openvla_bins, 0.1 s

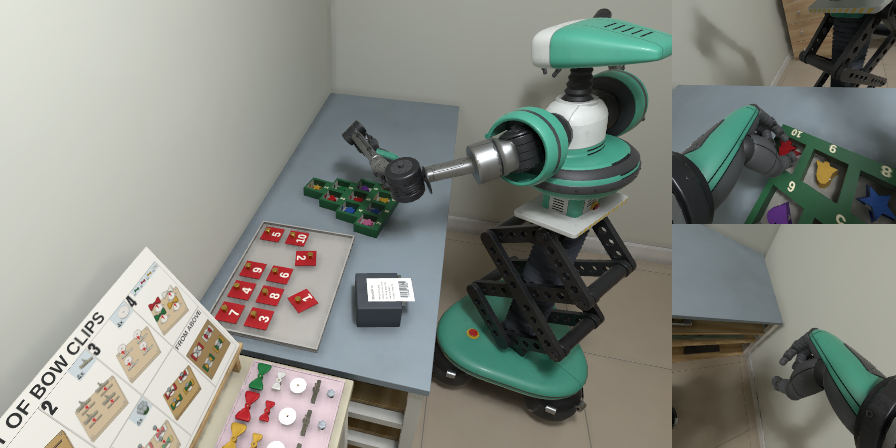R 768 -545 1612, 1 77 64, -59 -51 62, 10, tips 15 29 124, 15 65 126, 6 44 74, -10 40 66, -22 39 59. L 190 -139 1529, 16 91 38, -92 28 -29, 10, tips 16 -29 124, 15 -63 126, 7 -44 71, -10 -40 62, -22 -39 57. Base. Camera 928, 0 -77 -64

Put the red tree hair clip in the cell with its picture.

128 128 128 128 128 128 29 128 128 128 128 128 128 128 128 128 128 128 128 128 128 128 128 130 130 128 128 128 0 128 128 128 128 128 128 128 128 128 128 128 128 128 128 128 128 128 128
